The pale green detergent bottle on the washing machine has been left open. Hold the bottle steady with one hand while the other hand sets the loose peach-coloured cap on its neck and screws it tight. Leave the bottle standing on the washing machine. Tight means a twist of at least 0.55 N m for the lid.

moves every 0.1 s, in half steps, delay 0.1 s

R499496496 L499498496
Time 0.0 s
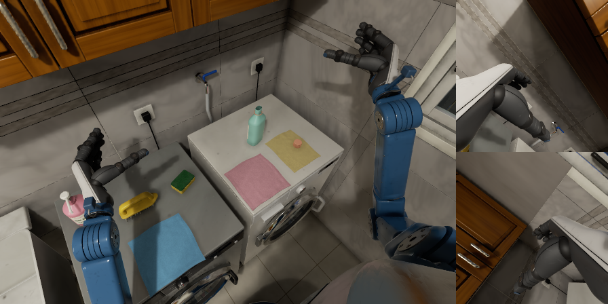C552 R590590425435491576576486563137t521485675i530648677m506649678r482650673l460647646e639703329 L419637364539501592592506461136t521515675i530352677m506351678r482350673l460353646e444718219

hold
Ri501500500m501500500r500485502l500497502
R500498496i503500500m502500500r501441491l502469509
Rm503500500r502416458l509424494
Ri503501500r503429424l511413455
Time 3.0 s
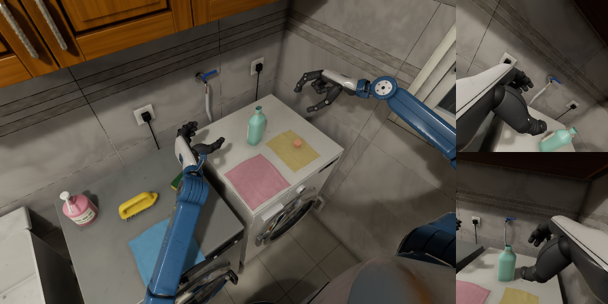C552 R579663447439579507452456576074t521519677i534614678m509614677r486557594l470555585e690647328 L481673408552527581584504445106t521497676i530370678m506370678r482369673l460367653e445710245

R502570499508470469500 L559530542493504503500e535490547
R503570497508470469500 L559530542493504503500e537488546
R505570496508470469500 L561530541493504503500e539486547
R505554496505474474500 L549524533494504502500e528486539
R505532496502484484500e486436537 L531514518e509486529
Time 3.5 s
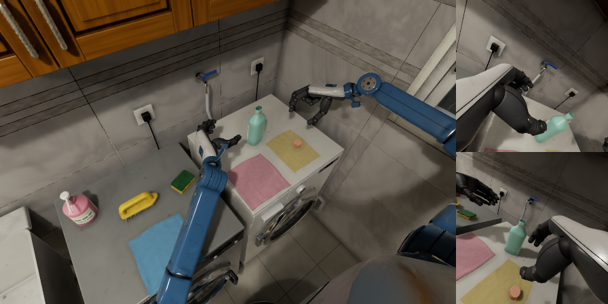C552 R581685447465594498420472553074t522519677i534614678m509614677r486557594l470555585e685632342 L498683421555534576581502441106t521497676i530370678m506370678r482369673l460367653e456707258

R505518496503492490500e490448525 L516506509498500501500e498486522
R504516494502492493500e488472520 L514504508498500501500e495484521
R503514492502492493500 L514506510498502501500e495482521
R506514493501492491500 L515508511498502501500e495482521
R508518493501492491500 L516508509498502501500e496482523
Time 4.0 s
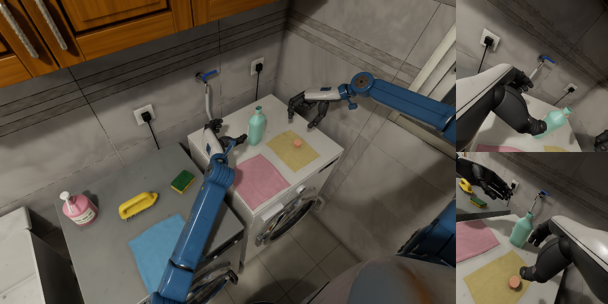C552 R582691447473596496414478546074t522519677i534614678m509614677r486557594l470555585e683624346 L503686424555536575580502440106t521497676i530370678m506370678r482369673l460367653e455704261

R506524493503488490500 L522508513496502501500e494478528
R506536493503482486500e467588515 L531514520495502504500e493468539
R506544498502478482500i500501500e454604520 L537518529497502503500e494460545
R506556500502474478500e444594528 L545524534494504502500e495452553
R509564501503468475500 L552528540493506503500e499442565
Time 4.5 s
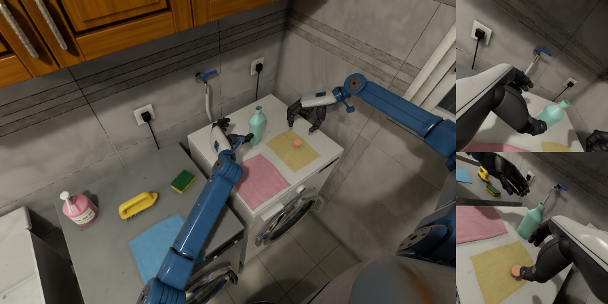C552 R585701448486599494406489531075t522519677i534614678m509614677r486557594l470555585e678638349 L511691430556539573579502439106t521497676i530370678m506370678r482369673l460367653e453697269

R510562498505470481500 L547526540493504503500e501438564
R509548496510478488500 L538522533494504502500e504444556
R508530493510488494500 L524510519e504458539
R506508493507496497500 L510500503
R502498495 L500496496498500501500
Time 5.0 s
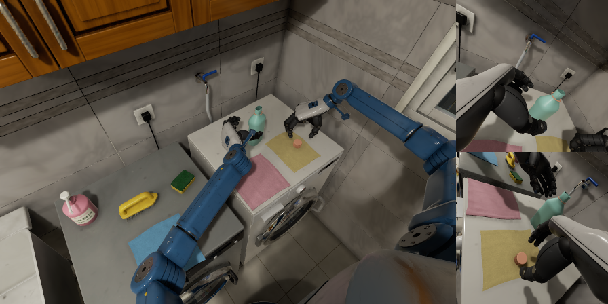C552 R588715448500600500401500511075t522519677i534614678m509614677r486557594l470555585e670648352 L521697440558543570577500436106t521497676i530370678m506370678r482369673l460367653e452685282

hold
hold
hold
R500496496 L501496497
R502492493 L500494496
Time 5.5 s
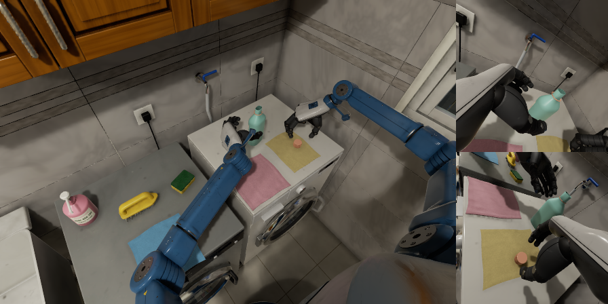C552 R588715448500600500401500512075t522519677i534614678m509614677r486557594l470555585e670648352 L521697440558544569577500436106t521497676i530370678m506370678r482369673l460367653e452684282

L500492496
hold
hold
hold
R497512497t500502500i500498500m500499500 L509514514t500497500i500502500m500502500r500502500l501509502e514484520
R494524496t500505500i500495500m500496500 L520528529t500493500i500505500m500505500r500505500l501512502e522468536
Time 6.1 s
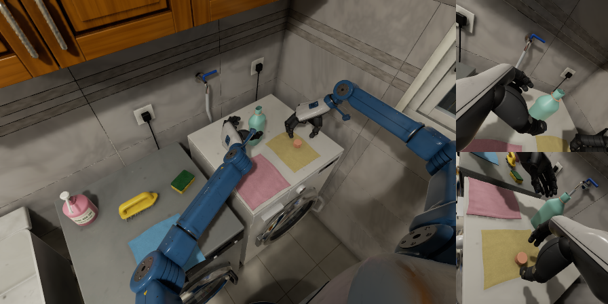C552 R588715448500600500401500512075t522519677i534614678m509614677r486557594l470555585e671647352 L521697439558544569577500436106t521497676i530370678m506370678r482369673l460367653e452684282

R494534496 L525534538i500505500r500505500e530456546
R497534497t500505500i500495500m500496500 L526532539499498503500t500494500i500505500m500505500r500505500l500506500e536450550
R496534495t500504500i500495500m500496501 L530528540t500495500i500505500m500505500r500505500l500506500e546446553
R498532494t500504500i500495500m500496501 L531526537t500495500i500505500m500505500r500505500l500506500e553448550
R500524496t500504500i500495500m500495500 L524518529t500495500i500505500m500505500r500505500l500506500e555462539
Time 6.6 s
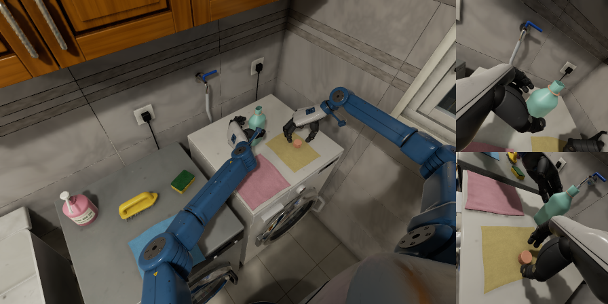C552 R587724448500600500401500512063t522525677i534608678m509609678r486557594l470555585e669653352 L528706450558544569577500436091t521489676i530377678m506376678r482376673l461382655e459673293

R500516496t500504500i500495500m500494500 L517512521t500495500i500505500m500505500r500505500l500506500e554480524
R499506496t499504500i500495500m500494500 L508506510t500495500i500505500m500505500r500505500l500506500e540490515
Rt499504500i500495500m500495500 Lt500495500i500505500m500505500r500505500l500506500
Rt500504500i500495500m500494500 Lt500496500i500505500m500505500r500505500l500506500
Rt500505500i500495500m500494500 L499496496500498500500t500496500i500505500m500505500r500505500l500506500
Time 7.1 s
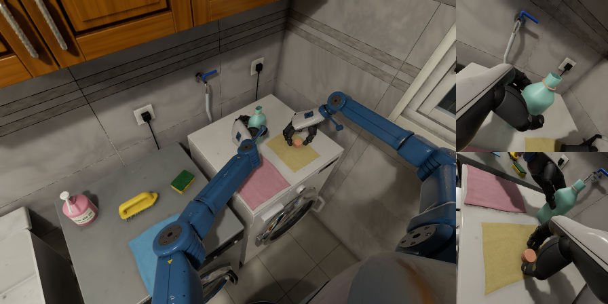C552 R587729448500600500401500512049t521530677i534600678m508601678r486557594l470555585e667655351 L532710456557544569577500436075t521481676i530385678m506384678r482383673l461392655e467669298

Rt500505500i500495500m500495500 Lt500496500i500505500m500505500r500505500l500505500
Rt500505500i500495500m500494500 Lt500496500i500505500m500505500r500505500l500505500
Rt500505500i500495500m500495500 Lt500496500i500505500m500505500r500505500l500505500
Rt500505500i500495500m500494500 L500496496t500496500i500505500m500505500r500505500l500505500
Rt500500499i500495500m500500499 Lt500496500i500505500m500505500r500505500l500505500
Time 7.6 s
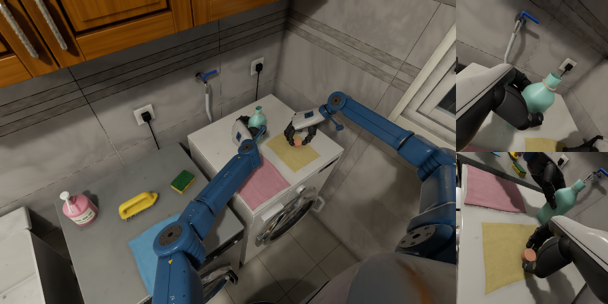C552 R587729448500600500401500512035t521536677i534592678m508593679r486557594l470555585e668655351 L532710456557544570578500437062t522476676i530392678m506392678r483391673l461400655e467669298

Rt500500499i500494500 Lt500501500i501500500m500501500r500505500l500495500
Rt501514497i499495498m500493497r500500498l500500498 Lt501489499i500505499m500502499r500504500l500493500
Rt502526494i498492497m500488496r500500496l501500496 Lt501477496i500511498m500505498
Rt502524495i499494497m500490497r500500496l501501496 Lt502468493i499515497m500508498r500504499
Ri499491497m500489496r500500496l501501496 Li499515497
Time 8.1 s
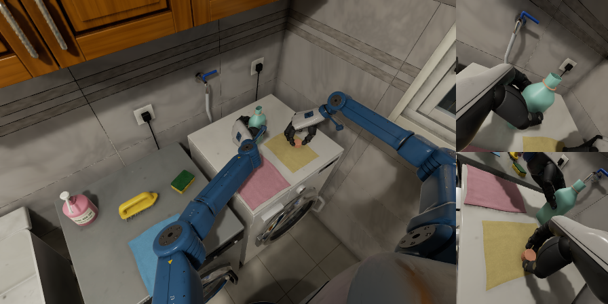C552 R587728448500600500401500512031t522538677i534588678m509591678r486557592l470555583e668655351 L532710456557544570578500437057t522473676i530395678m506395678r482396673l461397655e467669298

Rt501523494i499490497m500487496r500500496l501501496 Lt502469493i499518497m500510498r500505499l500502500
Ri498490497r500500496
Rr500501496l501501497
Rm499487495r500501496l500501497 L496496495t501469493
hold
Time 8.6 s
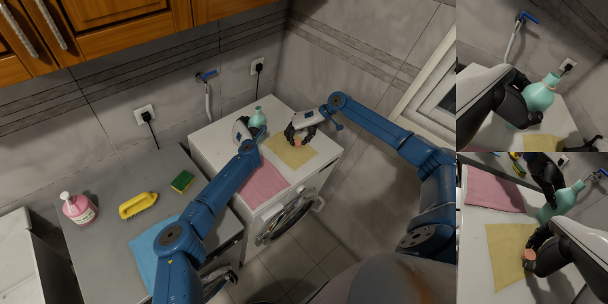C552 R587728448500600500401500512030t522539677i534589678m509592678r486557586l470557577e668655351 L532710456557544570578500437055t522472676i530396678m506395678r482397673l461398655e467669298

R499496496r499501496l500501497
hold
hold
R500498496r500502498l500501498
hold
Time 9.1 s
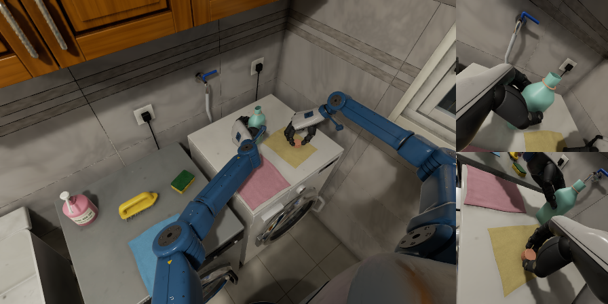C552 R587728448500600500401500512030t522539677i534589678m509592678r486558581l470558574e668655351 L532710456557544570578500437055t522472676i529396678m506395678r482397673l461398655e467669297

R501490497
R501474497r499502499
R499450496
R494420496500498500500
R489400500500496500500
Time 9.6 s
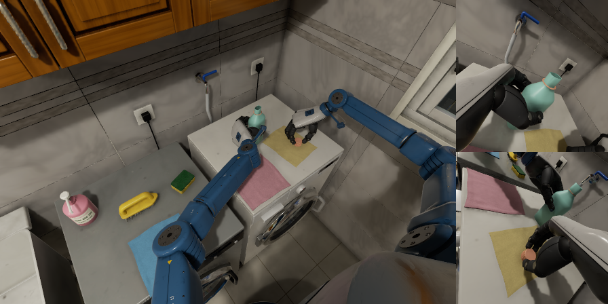C552 R587723448500600500401500512030t522539677i534589678m509592678r486561579l469559572e669652352 L532710456557544570578500437055t522472676i529396678m506395678r482397673l461398655e467669298

R479394502498492501500t501525493i498489497m500486494
R467400502498490501500t502528491i498488496m500484493 Lt500469493
R455406504500488500500t502531490i498486496m499483493
R445412506500486500500t502532490
R434418506500484500500
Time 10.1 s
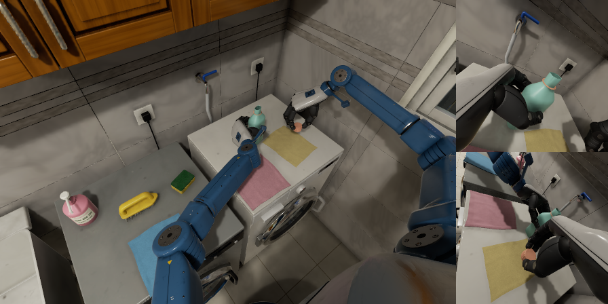C552 R580697449500600500400500504030t522539677i534588678m509591678r485561579l469559572e665647357 L532710456557544570578500437055t522472676i529396678m506395678r482397673l461398655e467669297

R426424509500484500500m500483493
R420434509500486500500
R416440509500486500500
R411448508500484500500
R407456510500486500500
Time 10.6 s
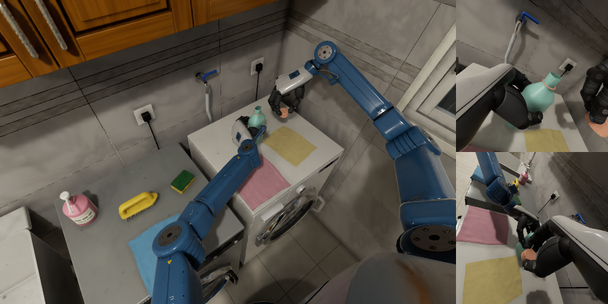C552 R557677452500600500401500488030t522539677i534588678m509591678r485561579l469559572e639649373 L532710456556544570578500437055t522472676i529396678m506395678r482397673l461398655e467669297

R403464509500488500500e401488542
R409476509502492499500
R436492505503494501500
R466504500
R490504497
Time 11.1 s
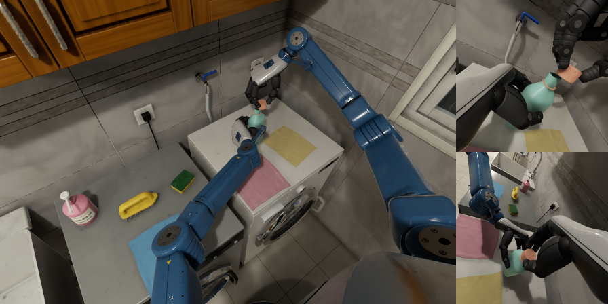C552 R536671455500600499402500479030t522539677i534588678m509591678r485561579l469559572e622647380 L532710456557544570578500437055t522472676i529396678m506395678r482397673l461398655e467669298

hold
hold
R499498496
hold
Lt499469493
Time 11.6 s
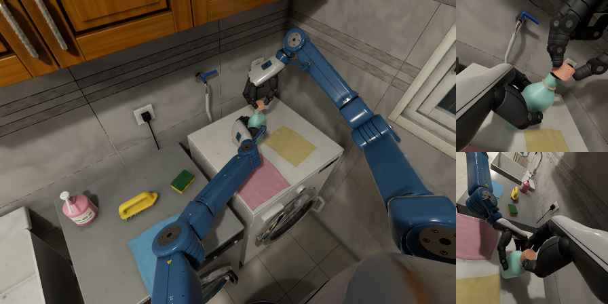C552 R535672455500600500402499479030t522539677i534588678m509591678r485561579l469559572e621647380 L532710456556544570578500437055t522472676i529396678m506395678r482397673l461398655e467669298

R499498498502500499500
R499498503
R495500504
R495500504503500501500
R496502501
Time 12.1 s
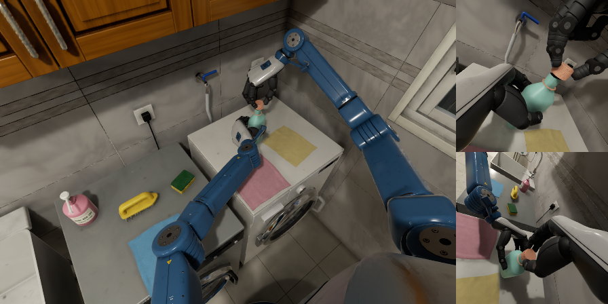C552 R534673456500600500402500479030t522539677i534588678m509591678r485561579l469559572e620647381 L532710456557544570578500437055t521472676i529396678m506395678r482397673l461398655e467669298

R499504498502500499500
R500506496
R500506496
R500506496
R499508496
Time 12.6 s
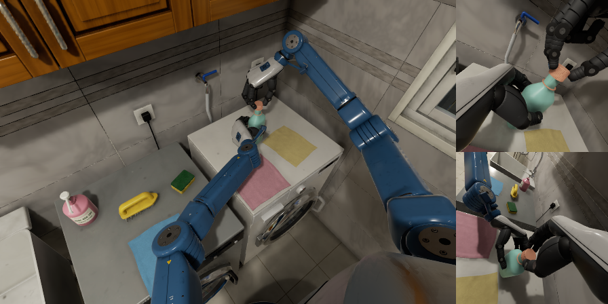C552 R534674457500600501402500479030t522539677i534588678m509591678r485561579l469559572e620648380 L532710456557544570578500437055t521472676i529396678m506395678r482397673l461398655e467669298

R499496496
Rt501531490i498488496m499482492
hold
R500498496
hold
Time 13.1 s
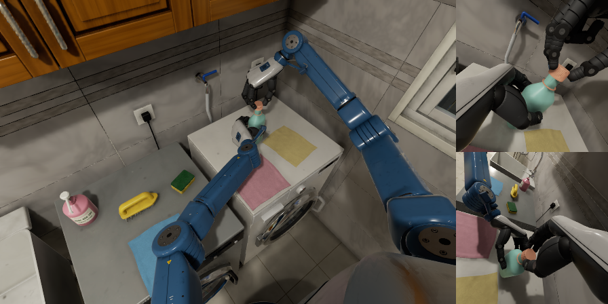C552 R533675457500600501402500479029t522539677i534588678m508591678r485561579l469559572e620648380 L532710456557544570578500437055t521472676i529396678m506395678r482397673l461398655e467669298

hold
hold
R499496496
R500492496
R500490496503500501500 Lt501469493r501505499
R502490493505500502500
